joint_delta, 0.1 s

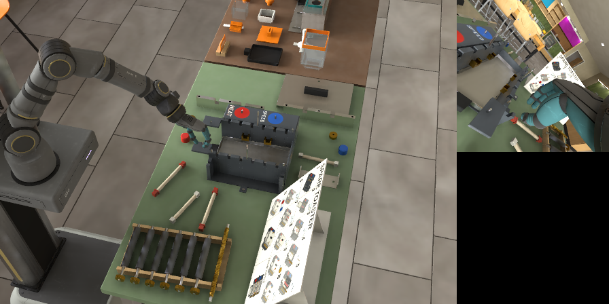R joints -43 33 -9 103 -70 30 102, 524 224 164, 14 -9 -99, 98 -13 15, 19, tips 13 24 104, 17 55 105, 3 57 105. Torso joints 588. Base. Camera 943 -829 1458, -19 61 -77, 96 26 -3

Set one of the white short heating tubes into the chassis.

R576456498554582525402504t500498501i500502500m500501500 B500500500
